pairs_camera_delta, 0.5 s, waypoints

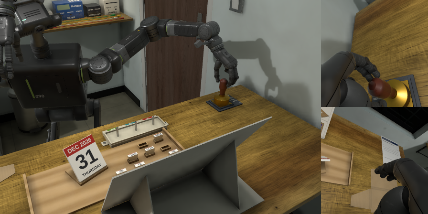R -424 -119 827, 0 85 53, 12 52 -84, 96, tips 15 -12 123, 21 106 124, 4 106 125, -13 107 122, -28 104 102. L 269 -108 1212, 0 85 53, -75 -35 56, 40, tips 14 -20 124, 24 -75 125, 6 -74 126, -10 -41 60, -22 -40 55. Base. Camera 1475, 0 -85 -52

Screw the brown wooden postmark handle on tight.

R: position x=+0 y=+1 z=-1 | L: position x=+0 y=+1 z=-2 rotation rx=-0.2 ry=-47.6 rz=-29.3 grip=+1 thumb thumb_x=+0 thumb_y=+0 thumb_z=+0 index index_x=+0 index_y=+1 index_z=+0 middle middle_x=+0 middle_y=+0 middle_z=+0 ring ring_x=+0 ring_y=+1 ring_z=+6 little little_x=+0 little_y=+0 little_z=+3 | base forward=+0 left=+0 turn_left=+0.0
